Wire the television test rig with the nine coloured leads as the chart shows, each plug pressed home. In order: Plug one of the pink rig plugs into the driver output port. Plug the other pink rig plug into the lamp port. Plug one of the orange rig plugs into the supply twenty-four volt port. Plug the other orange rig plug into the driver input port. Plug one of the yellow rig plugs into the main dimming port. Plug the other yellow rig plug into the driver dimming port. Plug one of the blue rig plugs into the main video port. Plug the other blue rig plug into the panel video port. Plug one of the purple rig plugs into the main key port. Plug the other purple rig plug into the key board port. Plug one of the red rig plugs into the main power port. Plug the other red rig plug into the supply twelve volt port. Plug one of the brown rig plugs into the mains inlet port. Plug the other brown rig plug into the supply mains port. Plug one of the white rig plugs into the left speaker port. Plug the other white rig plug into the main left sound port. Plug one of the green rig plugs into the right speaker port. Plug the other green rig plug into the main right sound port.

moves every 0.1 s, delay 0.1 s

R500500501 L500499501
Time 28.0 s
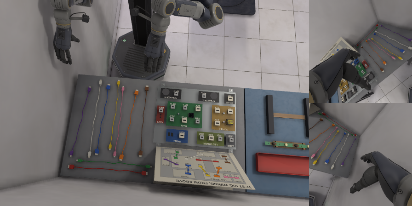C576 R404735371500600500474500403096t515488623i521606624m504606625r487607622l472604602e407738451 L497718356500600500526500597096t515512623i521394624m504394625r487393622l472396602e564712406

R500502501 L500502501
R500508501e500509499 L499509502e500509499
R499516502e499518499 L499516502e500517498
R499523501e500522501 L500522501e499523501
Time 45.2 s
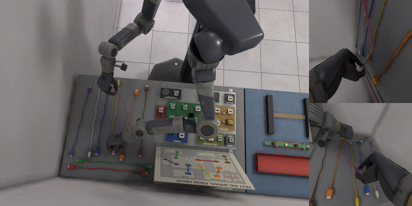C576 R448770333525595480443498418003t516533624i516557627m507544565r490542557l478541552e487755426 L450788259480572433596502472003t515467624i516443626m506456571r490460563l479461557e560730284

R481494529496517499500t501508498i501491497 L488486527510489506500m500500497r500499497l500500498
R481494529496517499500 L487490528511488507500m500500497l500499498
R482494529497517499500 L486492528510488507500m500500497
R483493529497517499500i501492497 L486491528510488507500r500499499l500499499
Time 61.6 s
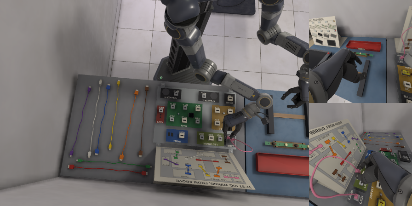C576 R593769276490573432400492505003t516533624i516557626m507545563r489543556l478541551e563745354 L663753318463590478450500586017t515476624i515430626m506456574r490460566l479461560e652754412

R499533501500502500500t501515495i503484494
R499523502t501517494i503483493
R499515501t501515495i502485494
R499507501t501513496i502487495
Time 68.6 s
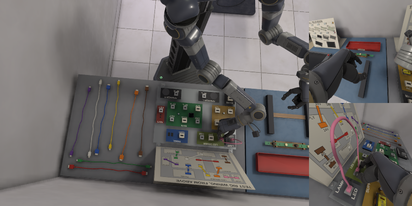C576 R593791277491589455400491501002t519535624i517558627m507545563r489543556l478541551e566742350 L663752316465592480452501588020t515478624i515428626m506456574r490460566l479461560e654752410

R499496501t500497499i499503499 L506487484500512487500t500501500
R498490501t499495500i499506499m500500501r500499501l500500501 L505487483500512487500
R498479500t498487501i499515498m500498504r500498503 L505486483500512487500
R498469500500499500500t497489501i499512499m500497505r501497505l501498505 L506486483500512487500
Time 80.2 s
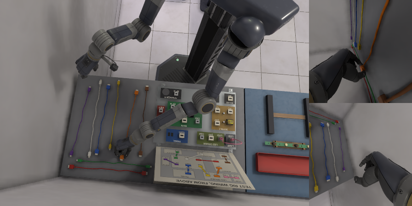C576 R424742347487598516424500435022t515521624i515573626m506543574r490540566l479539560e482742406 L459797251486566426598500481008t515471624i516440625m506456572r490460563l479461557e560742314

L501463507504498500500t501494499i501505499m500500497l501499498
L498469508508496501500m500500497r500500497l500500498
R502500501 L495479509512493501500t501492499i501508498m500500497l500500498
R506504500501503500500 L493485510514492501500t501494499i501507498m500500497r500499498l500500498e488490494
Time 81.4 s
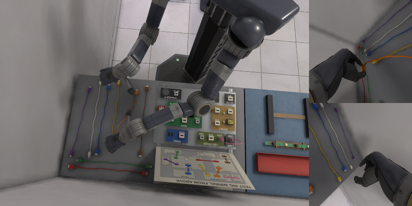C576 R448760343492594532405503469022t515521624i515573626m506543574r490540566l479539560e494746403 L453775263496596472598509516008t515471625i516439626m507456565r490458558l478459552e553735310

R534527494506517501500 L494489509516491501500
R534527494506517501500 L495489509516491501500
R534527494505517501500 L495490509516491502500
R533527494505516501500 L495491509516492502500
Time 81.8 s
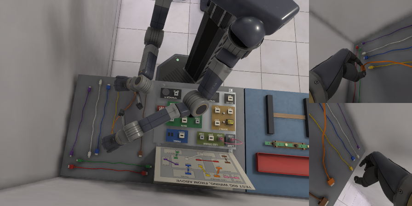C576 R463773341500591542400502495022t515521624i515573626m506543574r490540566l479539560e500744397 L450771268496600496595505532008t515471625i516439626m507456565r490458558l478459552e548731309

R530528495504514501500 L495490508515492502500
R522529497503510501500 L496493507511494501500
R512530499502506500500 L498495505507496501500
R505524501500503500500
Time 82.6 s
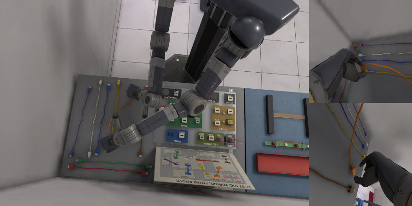C576 R475792339507588546401500516022t515521624i515573626m506543574r490540566l479539560e508739389 L448767271492598517590500543008t515471625i516439626m507456565r490458558l478459552e544727309

R500499501
hold
hold
hold
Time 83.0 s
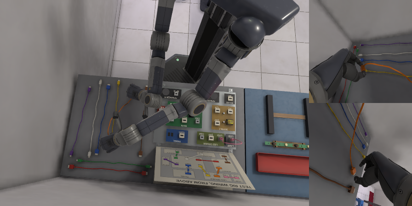C576 R475792339507588546401500515022t515521624i515573626m506543574r490540566l479539560e508739389 L448768271492598517590500543008t515471625i516439626m507456565r490458558l478459552e544727309

L500499502
R498499503500501500500 L497499504 B500500502
R495500505 L493499507500501500500 B499501505
R492500508500502500500 L488499510500503500500 B497501510
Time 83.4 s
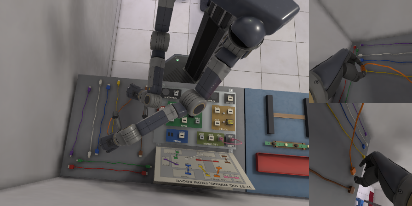C576 R475792339507588546401500516022t515521624i515573626m506543574r490540566l479539560e508739389 L447768271492598517590500544008t515471625i516439626m507456565r490458558l478459552e544727309

R490499510500503500500 L483498513499503500500 B496502514
R488498512500504500500 L481497515499503500500 B496502517
R487499513500504500500 L479498517500504500500 B496502518
R486500514500504500500 L477499517500504501500 B496502519
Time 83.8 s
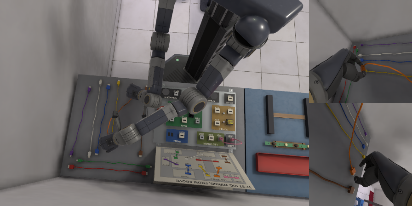C576 R475792339508588546401500516022t515521624i515573626m506543574r490540566l479539560e508741389 L447767271493598517590499543008t515471625i516439626m507456565r490458558l478459552e544723310

R485500513500504500500 L477499517500504501500 B496502519
R487499512500503500500 L480499515500503500500 B496502518
R489499510500502500500 L483498514499502500500 B496502515
R492499508500502500500 L488498511499502500500t501493498i500505498 B497502512
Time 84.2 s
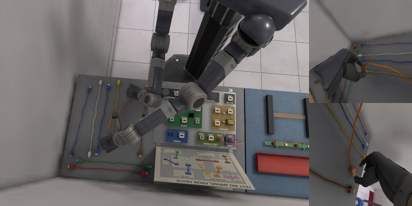C576 R475792339508588546401500516022t515521624i515573626m506543574r490540566l479539560e508743389 L447768271492598517590499543008t515471625i516439626m507456565r490458558l478459552e542715313

R495499506 L493499507 B498501508
R498500503 L497499504
L500499503
hold
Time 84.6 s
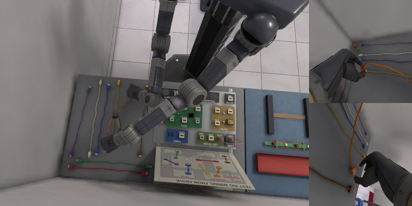C576 R475792339507588547401500515022t515521624i515573626m506543574r490540566l479539560e509744389 L447768271492598517590500544008t515471624i515439625m507456565r490458558l478459552e541710315

hold
hold
R501499501500503500500
R500499502500507500500
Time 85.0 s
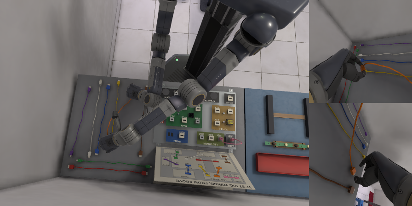C576 R475792339508588546401500516022t515521624i515573626m506543574r490540566l479539560e509744389 L447768271492598517590500544008t515470624i515439625m507456565r490458558l478459552e541710315

R499499502500511500500
R498499502500515500500
R499499502500516500500
R499498502500516500500
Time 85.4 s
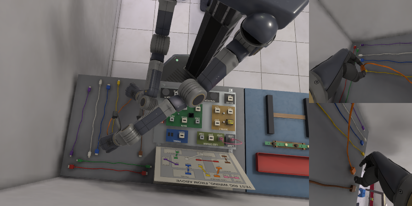C576 R475792339516588544406500534022t515521624i515573626m506543574r490540566l479539560e508740385 L447768271492598517590500544008t515470624i515439625m507456565r490458558l478459552e541710315

R499498503500513500500
R500499502500508501500
hold
R501499502500501500500
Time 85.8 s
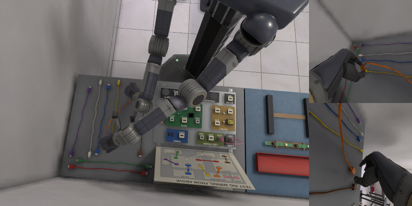C576 R475792339523588541413499549022t515521624i515573626m506543574r490540566l479539560e507735381 L447768271492598517590500544008t515470624i515439625m507456565r490458558l478459552e541710315

hold
hold
R499508501499501500500t500504500i500494500
R499517501499502500500
R499517501500503500500t500504500i500493499
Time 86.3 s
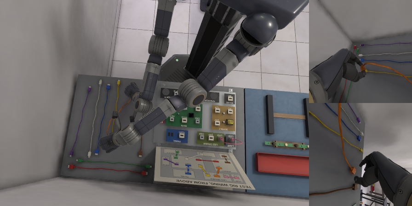C576 R475793339523588541414500550021t515522624i515572626m506543574r490540566l479539560e506735380 L447768271492598517590500544008t515470624i515439625m507456565r490458558l478459552e541710315

R500512501500503500500t499504500i500493499
R501505501i500494500
Rt500504500
Rt500504500i500495500 L502498503
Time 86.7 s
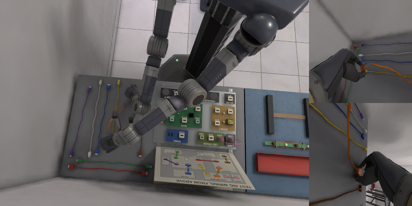C576 R475799339525588540415500553012t515527624i515564625m506543574r490540566l479539560e505730377 L447768271492598517590500544008t515470624i515439625m507456565r490458558l478459552e541710315

Rt501504500i501494500
Rt500501500i500497499
R500498502t500506498i501493497m500500499r500500499l500500499 L503498502
R500492500t501512497i502488496m500500497r500500497l501500497 L507493502502498502500
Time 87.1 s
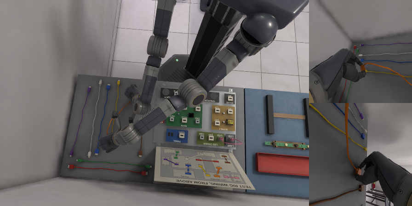C576 R475799339525588540415500553009t515528625i515562626m506543574r490540566l479539560e505730377 L447767271492598517590500544008t515470624i515439625m507456565r490458558l478459552e541710315

R499483497t501513496 L513486503505496503500
R498472493499500501500t501508498i501494498m500500497r500500497l501501497 L521477503508494505500
R497465490498501502500t501506498i501495498m500500497r500500497l501500497 L528471503510491507500t500492498i501509498
R493468491496502504500m500500497l500500498 L531467504512490508500t501490497i502510497m500499499r500499499l500500499
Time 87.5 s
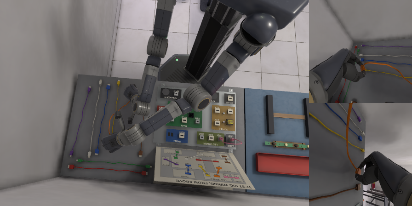C576 R474792337525589539415500553008t515529624i516561625m506544571r490540563l479539557e505730377 L452762272486596523587501549008t515470624i515439625m507456565r490458558l478459552e549720312

R488476494493504508500m500500497r500500497l500500498 L532465504513490508500t501489497i502512497
R484483497490505510500m500500497r500501498 L531465504513490508500t501487496i502513496m500499499r500499498l500499499
R482487498488505511500 L530467504512490508500t501486496i502514495m500500499
R482488497488506512500m500500498r500501499l500501499 L525473504510492506500
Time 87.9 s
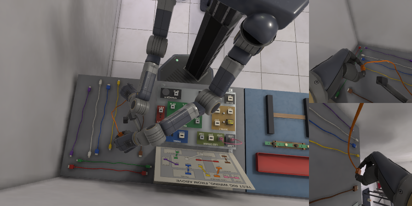C576 R469781332517594528419497558008t515529624i516561625m506544567r490540559l479540554e504731378 L465747274469588536578502562008t515470624i516439626m507455564r490457557l478459551e563731311

R483488497488506513500 L517480503508495504500
R482489497488506513500 L509489502504497503500
R482489497488506512500 L503496502502499501500t501490497i502510497
R483489497488506512500 L500499501t501494499i501506499
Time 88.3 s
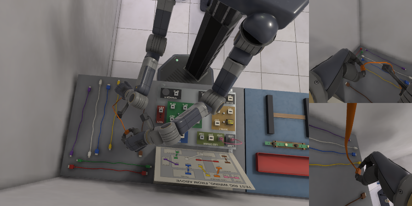C576 R460776330500600509425494566008t515529624i516561625m506544565r490541559l479540553e503736382 L473738275459581541572501570008t515470624i516439625m507455563r490457556l478458551e568736312

R483489497488506513500 Lm500500501r500500501
R483489497488506513500 Ll501501501
R483489497487505512500
R483490496487505512500
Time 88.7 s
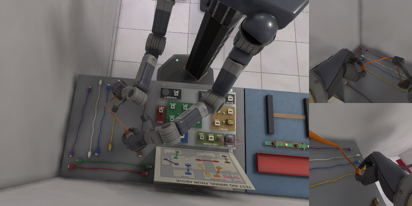C576 R451772327481598491433494574008t515529624i516561625m506544565r490541559l479541553e503738385 L473738275459581542572500570008t515470624i516439626m507455564r490457557l478458551e568735312

R482490497488506512500
R483490497488506512500
R484490496488506512500
R487492497491504510500
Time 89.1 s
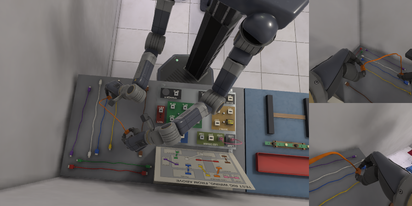C576 R443767324463589475440497580008t515529624i516561625m506544565r490541559l479541553e502740387 L473738275459581542572500570009t515470624i516439626m507455564r490457557l478459552e568735312

R491495499494503506500 Lt500494498m500501501r500501501l500500501
R496497500497502503500
R499499501
hold
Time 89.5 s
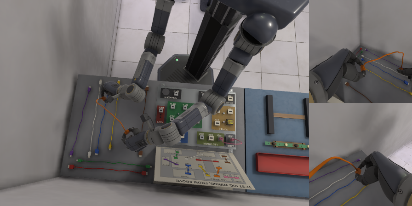C576 R438764322453582469445500583008t515529624i516561625m506544565r490541559l479541553e501741388 L473738275459581542572500570008t515470624i516439626m507456565r490458558l478459553e568735312

hold
R501499502499500500500
hold
B500500502
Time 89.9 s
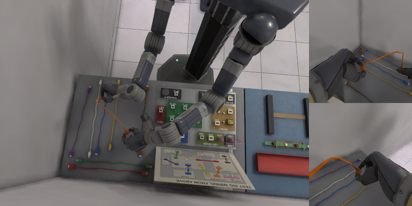C576 R438764322452582468445500583008t515529624i516561625m506544565r490541559l479541553e502741388 L473738275459581542572500570008t515471624i516439626m507456565r490458558l478459553e568735312

B499501508
B497501517
B495502527
B493503537
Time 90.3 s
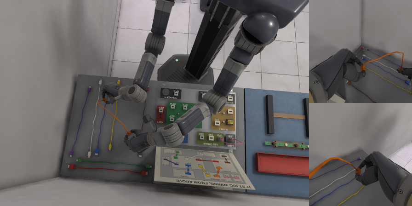C576 R441765319453582467443501582008t515529624i516561625m506544565r490541559l479541553e503741386 L477738273458581541570500571008t515471624i516439626m507456565r490458558l478459553e571735312

B492504546
B491504554
B489504561
B488504567
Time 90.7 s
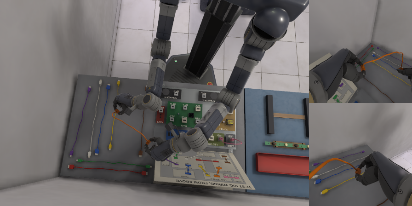C576 R459764304458582461432500573008t515529624i516561625m506544565r490541559l479541553e511741379 L501738263453581535560500580008t515470624i516439626m507456565r490458558l478459553e588735315

B488505572
B487505575
B486505577
B486505578
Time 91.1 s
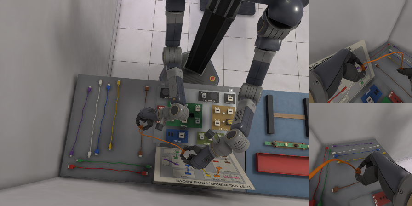C576 R491764285468582453418500557008t515529624i516561625m506544565r490541559l479541553e525741369 L540738254446581524541500591008t515470624i516439626m507456565r490458558l478459553e615735324

B487505578
B487505576
B487505572
B488505567
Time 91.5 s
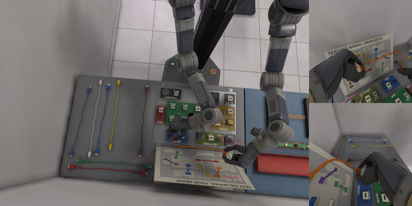C576 R530764272480582446406500535008t515529624i516561625m506544565r490541559l479541553e542741363 L585738254442581510517500598008t515470624i516439626m507456565r490458558l478459553e640735340

B489504562
B491504555
Lt502494499i501507498 B492503547
B493503539
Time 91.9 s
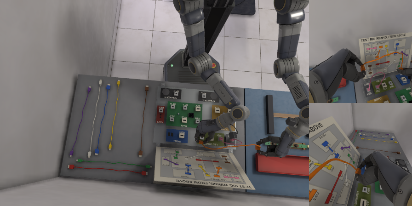C576 R562764270491582443401500516008t515529624i516561625m506544565r490541559l479541553e557741361 L621738263441581499498500600008t515470624i516439626m507456565r490458558l478459553e658735357

B495502530
B497501519
B499501509
R498500500
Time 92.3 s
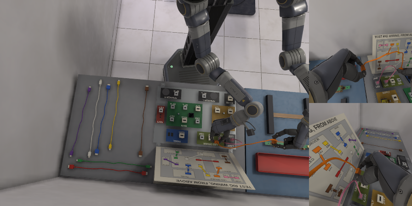C576 R578764270496582443400500507008t515529624i516561625m506544565r490541559l479541553e565741360 L637738269442581493489500599008t516471624i516439626m507456565r490458558l478459553e665735367

hold
hold
hold
hold
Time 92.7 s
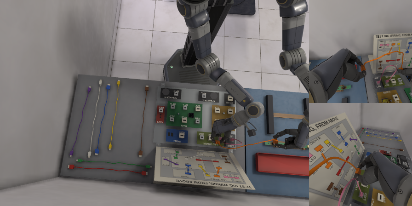C576 R579764270497582443400500507008t515529624i516561625m506544565r490541559l479541553e565741360 L638738269442581493488500599008t516471624i516439626m507456565r490458558l478459553e665735367

hold
hold
R500507505497500501500 L496504500
R502516511494501503500t501507499i501492498m500501499r499501499l500501499 L492509499t500492498i501509497r500499499l501500499
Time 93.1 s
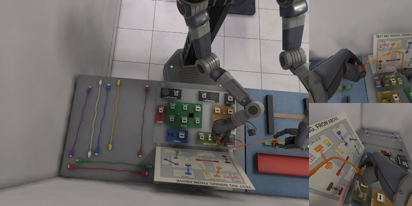C576 R579764270497582443400500506008t515529624i516561625m506544565r490541559l479541553e565741360 L638738269442581493488500599008t516471624i516439626m507456565r490458558l478459553e665735367

R503527515492501505500t501508499i501491498m500501498r499501498 L488516498t500491498m500499499
R502534516492501506500l500501499 L485521497t500490497i501510497r500499498l500499499
R501535512494501504500r500501498 L487519498m500499498l500499499
R500530506m500500499l500500499 L491512499
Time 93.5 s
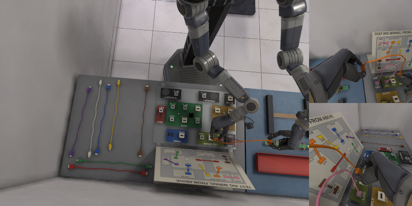C576 R580775275490575434400494508009t515529624i516561625m506545564r490542557l478542552e563746367 L633745268442581493488500599008t516471624i515439626m507455564r490457557l478459552e663738368

R500522502 L495505499
R500514501
R500506501
R499501502 L500499502
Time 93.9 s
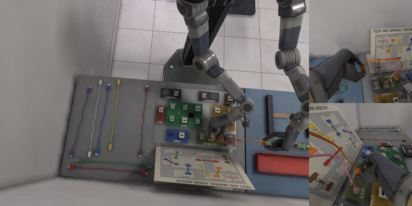C576 R580786276489573433401493509009t515529624i516561626m506545563r490543556l478542551e563747368 L631748267442581493488500599008t516470624i515439626m507455563r490457556l478458551e662738368

hold
hold
L499499501500501500500
hold
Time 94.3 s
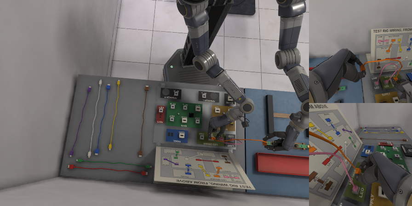C576 R580786277489573433401494509009t515529624i516561626m506545563r490543556l478542551e563747368 L631748267442581493488500599008t516470624i515439626m507455563r490457556l478458551e662739369

R498501500500499499500
R497503500499498498500
R497504501499497498500
R498504501
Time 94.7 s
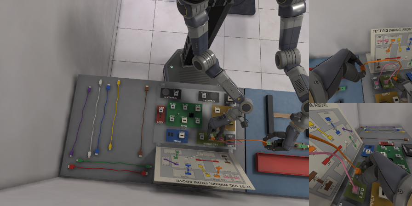C576 R580787276491573432400495507009t515529624i516561626m506545563r490543556l478542551e562748369 L631748267442581494489500599008t516470624i515439626m507455563r490457556l478458551e662738368

R499503501
R502501500
R503501500
R502501501
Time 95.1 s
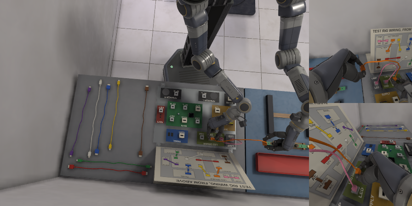C576 R580789276493573432400496505009t515529624i516561626m506545563r490543556l478542551e562748369 L631748267442581494489500599008t516470624i515439626m507455563r490457556l478458551e662738368

R500501502
R497501502t500509497i501490497
R496501501t501511497i502488496
R498501501t500513496i502486495
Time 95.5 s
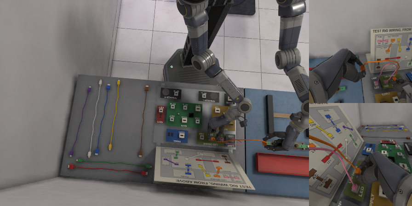C576 R580789276493573432400496505008t515529624i516561626m506545563r490543556l478542551e562748369 L631748267442581494489500599008t516470624i515439626m507455563r490457556l478458551e662738368

R499501501t501516495i503485494
Rt501518495i503483494 Lt500491498
Rt500519494i503482493
hold
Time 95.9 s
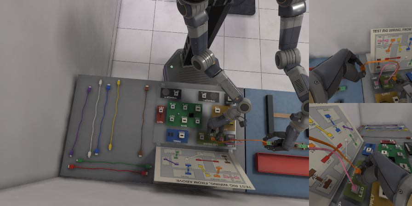C576 R580789276493573432400496505008t516529624i516560625m506545563r490543556l478542551e562748369 L631748267442581494489500599008t515470624i515439626m507455563r490457556l478458551e662738368

hold
Rt501519494
hold
R499500501502500500500
R499500501507501500500
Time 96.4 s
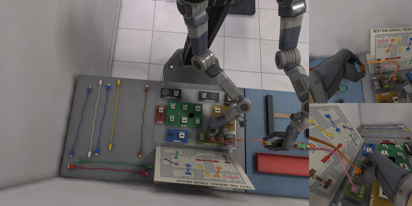C576 R580789276493573432400496505008t516530624i516560625m506545563r490543556l478542551e562748369 L631748267442581494489500599008t515471624i515439626m507455563r490457556l478458551e662738368

R499499502511501500500
R500499502512501499500
R499499502513501500500
R499499502513500500500
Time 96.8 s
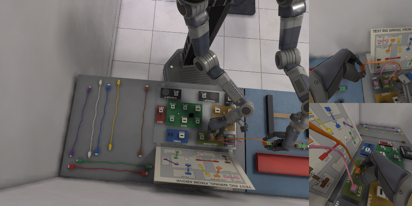C576 R580789277493583445400495506008t516530624i516560625m506545563r490543556l478542551e564745366 L631748267442581494489500599008t515471624i515439626m507455563r490457556l478458551e662738368

R500499502510500500500
hold
hold
R499501502
